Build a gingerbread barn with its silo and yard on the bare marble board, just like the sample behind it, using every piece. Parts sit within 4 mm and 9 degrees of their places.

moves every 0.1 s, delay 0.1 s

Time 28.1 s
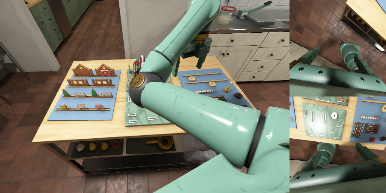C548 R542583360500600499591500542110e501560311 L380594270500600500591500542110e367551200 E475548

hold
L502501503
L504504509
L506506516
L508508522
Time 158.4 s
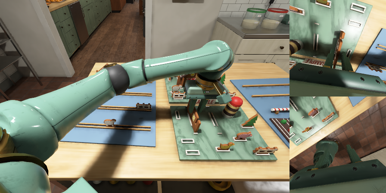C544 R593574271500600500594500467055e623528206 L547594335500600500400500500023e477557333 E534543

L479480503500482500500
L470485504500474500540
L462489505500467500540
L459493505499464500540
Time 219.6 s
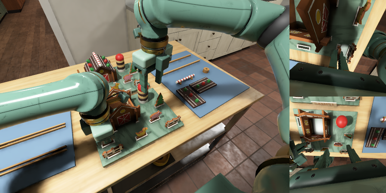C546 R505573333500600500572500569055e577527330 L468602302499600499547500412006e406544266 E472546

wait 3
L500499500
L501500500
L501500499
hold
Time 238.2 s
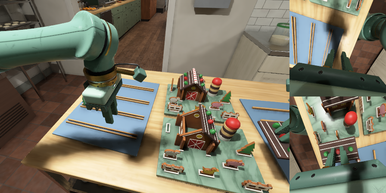C541 R591580303485599503521501598015e633544237 L473573316501600500480500402023e404528308 E511540

R447486517498500491500 L474500506
R447488517498500490500 L483499504
R447490517498499490500 L492499502
R447491517499499490500
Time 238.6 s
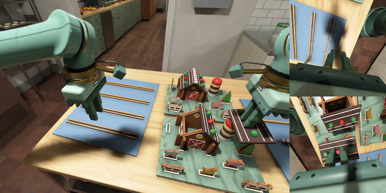C541 R568574311500600499521501598015e621537260 L463573319500600500480500402023e394530302 E511540

R447494517499500490500
R447497517498500490500
R449500517498500490500e440486534
R452504517499500490500e439491528
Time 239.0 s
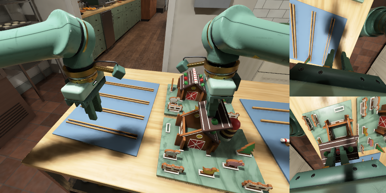C541 R545572319517598495521501598015e599526279 L463573319500600500480500402023e394530302 E511540

R461511515499499490500e447499520 L500500499
R472516511499499492500
R487521506499500495500
R500524503500500497500
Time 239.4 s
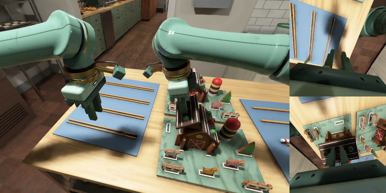C541 R530578325531595494520500598015e576525289 L463573319500600500480500402023e394530302 E511540

R507521500
R508514498500500499500
R505507498
hold
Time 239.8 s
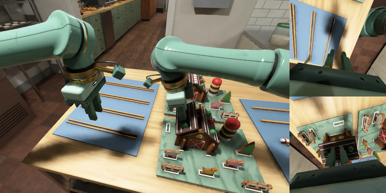C541 R532586325533594493520500598015e575530290 L463573319500600500480500402023e394530302 E511540

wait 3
R501500500
R502500500
R504501500500500501500
R504502499
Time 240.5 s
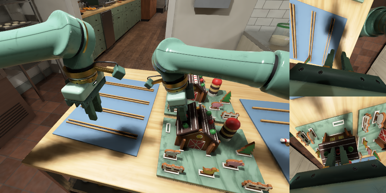C541 R533586325533594493520500598015e576531290 L463573319500600500480500402023e394530302 E511540

R503503499
R503503499
R503503499
R504503499
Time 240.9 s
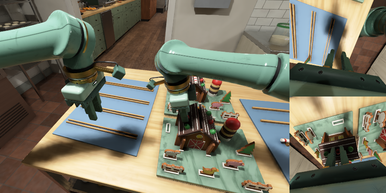C541 R534588325533594493520500598015e578532290 L463573319500600500480500402023e394530302 E511540

R503503498
R503503498
R503503499
hold
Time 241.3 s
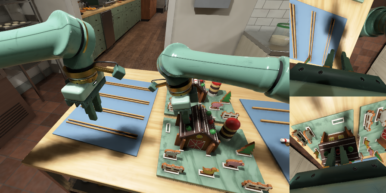C541 R536589325533594493520500598015e579533290 L463573319500600500480500402023e394530302 E511540

hold
R500499499
hold
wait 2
R500500500500500500514 L495499505
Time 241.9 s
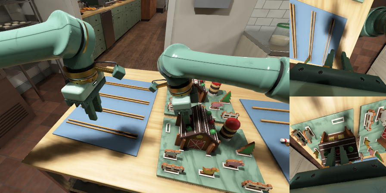C541 R536589325533594493520500598015e579533289 L463573319500600500480500402023e394530302 E511540

R499499500 L489500512500501500500
R495494501 L481501521
R491488501501500501500 L475502528500501500540
R489481501502500506500 L469503534500502500540
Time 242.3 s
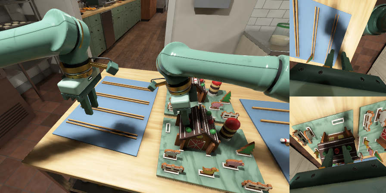C541 R534587325532595494520500598029e577531290 L455573327500600499479500402041e390532300 E511540

R490476502502500512500 L466504539501502500529
R494476501503500516500 L465506541501502501500
R498478500504500518500 L465508541
R500485499503500516500 L467510538501502501500
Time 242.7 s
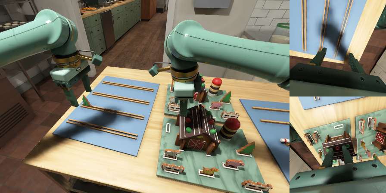C541 R531578326514599498521499598029e582530288 L442576343500600499476499403070e388536298 E511540

R501491499502500511500 L468513536
R500495500501500506500 L474515530501501500500
L481516522501501500500
L488515513
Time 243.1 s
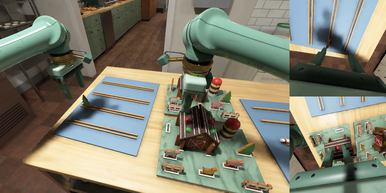C541 R531574326500600500521500598029e590532285 L430582357500600499474499403070e389540299 E511540

L494513506
hold
L500502500
hold
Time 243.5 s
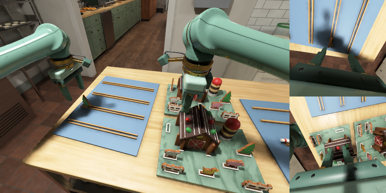C541 R531575326500600500521500598029e590532285 L427586360500600500474500403070e389543299 E511540

hold
L503502509501500500460
L506506519
L506514519
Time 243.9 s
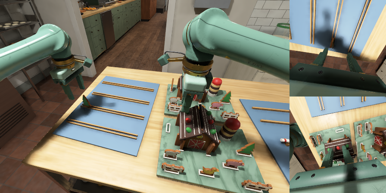C541 R531575326500600500521500598029e590532286 L428587363500600501474501403046e391544300 E511540

L504521514501500499500
L502524507
L501524502
L501522500
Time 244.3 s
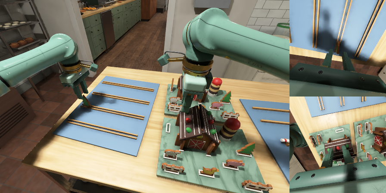C541 R531575326500600500521500598029e590532285 L430596368501600501474501403030e396548304 E511540

L500518499
L500510499
hold
hold
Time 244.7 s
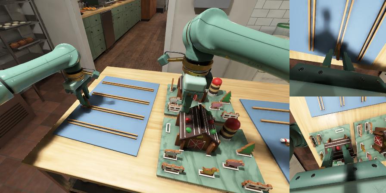C541 R531575326500600500521500598029e590532285 L430603368501600501474501403030e396552303 E511540

L500499499500500500477
hold
hold
L500499500500500500497
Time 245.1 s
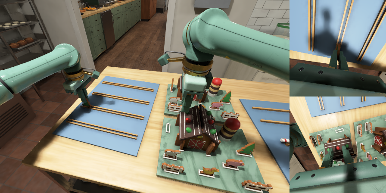C541 R531575326500600500521500598029e590532285 L430603368501600501474501403006e395552303 E511540

hold
hold
L500500499500500500506
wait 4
E492499
E468495
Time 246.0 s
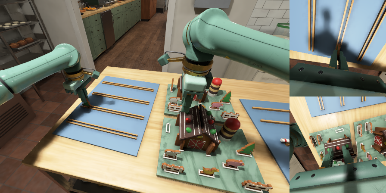C541 R531575326500600500520500598029e590532286 L429603367501600501475501403006e395552302 E511540

E435490
E404485
E388483
E391483
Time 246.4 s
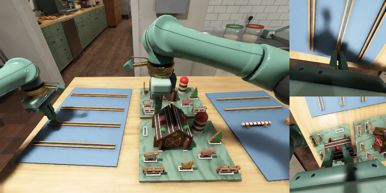C538 R503576331500600500492500600029e571533308 L394604342501600501502501400006e379553271 E495538

E415487
E449492
hold
hold
